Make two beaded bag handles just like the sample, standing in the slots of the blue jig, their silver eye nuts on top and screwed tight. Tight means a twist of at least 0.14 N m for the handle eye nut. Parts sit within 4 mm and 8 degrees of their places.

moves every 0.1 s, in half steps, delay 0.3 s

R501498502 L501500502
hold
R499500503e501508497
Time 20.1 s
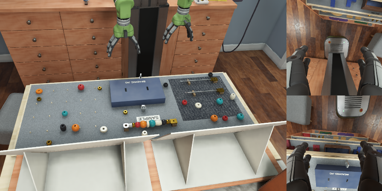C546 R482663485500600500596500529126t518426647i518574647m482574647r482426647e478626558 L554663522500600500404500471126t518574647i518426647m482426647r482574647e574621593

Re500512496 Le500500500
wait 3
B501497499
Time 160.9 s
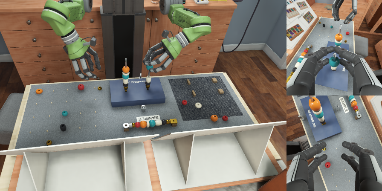C546 R456649426541591493483500401038t518473647i518528647m482527647r482473646e432612505 L512648436423557472466500594000t518506646i518493646m482480647r482520647e538620527

hold
hold
hold
L501498502
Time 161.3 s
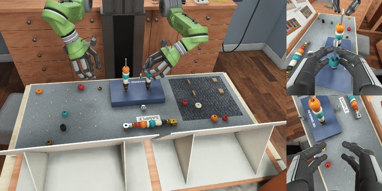C546 R456649426541591493483500401038t518473647i518528647m482527647r482473646e432612505 L512654436423557472466500594000t518506646i518493646m482480647r482520647e538621528

hold
L503498501
hold
hold
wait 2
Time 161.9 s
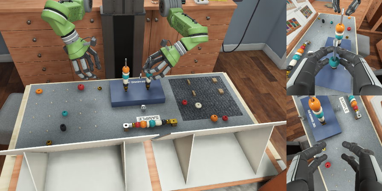C546 R456649426541591493483500401038t518473647i518528647m482527647r482473646e432612505 L512653436423557472466500594000t518506646i518493646m482480647r482520647e538621528

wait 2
Lt500498499i500503499
Lt500506500i500495500m500501499r500499499
Lt500517501i500484501m500496500r500504500
Lt500520501i500479501m500493500r500506500
Lt500517500m500493500r500506500
Lt500508500m500496500
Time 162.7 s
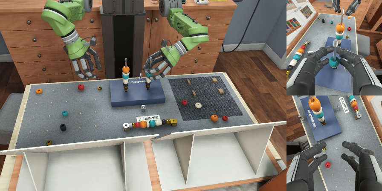C546 R456649426541591493483500401038t518473647i518528647m482527647r482473646e432612505 L512653436423557472466500594008t518512646i518488646m482479647r482522646e538621528

hold
Li500499500
hold
Lt500499500i500501500
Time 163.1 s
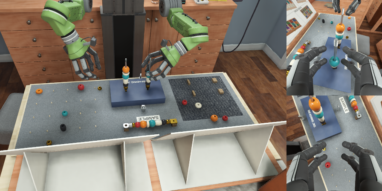C546 R456649426541591493483500401038t518473647i518528647m482527647r482473646e432612505 L512653436423557472466500594040t518528647i518472647m482473647r482527647e538621528

hold
Lt500499500
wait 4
L505498504
L525496511
L545492518
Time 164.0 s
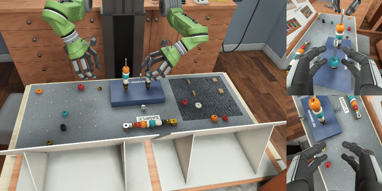C546 R456649426541591493483500401038t518473647i518528647m482527647r482473646e432612505 L512653436423557472466500594039t518527647i518472647m482473647r482527647e538621528

L559492519500498500500
L570498513499494503500
L579508493498484504500
L587518475499476505500
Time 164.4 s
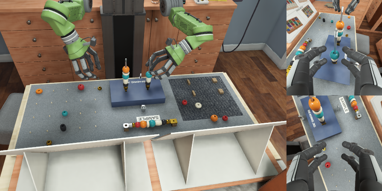C546 R455649426542591493483500401038t518473647i518528647m482527647r482473646e432612505 L521652439423557471465500594039t518527647i518472647m482473647r482527647e540620528

L589524467499472505500
L590526464496470505500
L592526463496468505500
L590526464496468505500
